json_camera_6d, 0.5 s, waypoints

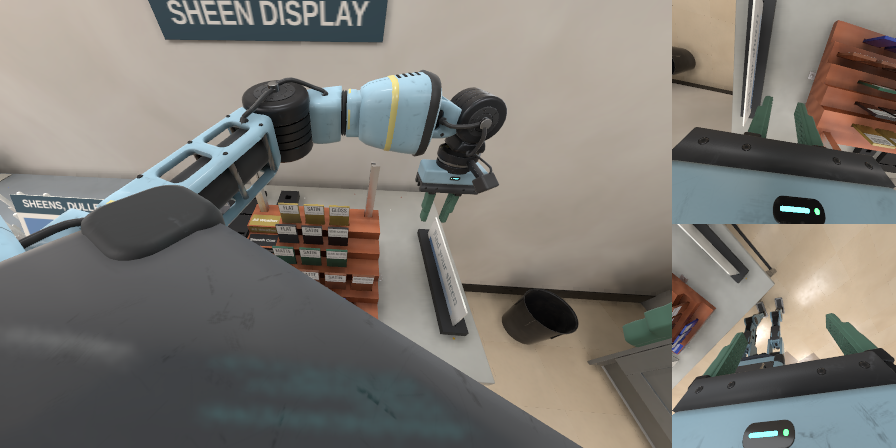R 362 135 207, 0 68 74, 84 40 -37, 110. L 218 -19 499, -2 75 66, -100 -6 4, 32. Base. Head 33 47. Camera 588, 0 -68 -73
{"right": {"position": [0.362, 0.135, 0.207], "rotation": [0.544, -0.616, 0.570, 0.839, 0.402, -0.368], "gripper": 0.110}, "left": {"position": [0.218, -0.019, 0.499], "rotation": [-0.067, 0.657, -0.751, -0.998, -0.057, 0.040], "gripper": 0.032}, "base": [0.000, 0.000, 0.000], "head": [0.585, 0.823]}

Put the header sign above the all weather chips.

{"right": {"position": [0.362, 0.136, 0.207], "rotation": [0.544, -0.615, 0.570, 0.839, 0.402, -0.367], "gripper": 0.110}, "left": {"position": [0.295, 0.106, 0.541], "rotation": [-0.069, 0.607, -0.791, -0.998, -0.052, 0.047], "gripper": 0.032}, "base": [0.000, 0.000, 0.000], "head": [0.584, 0.823]}
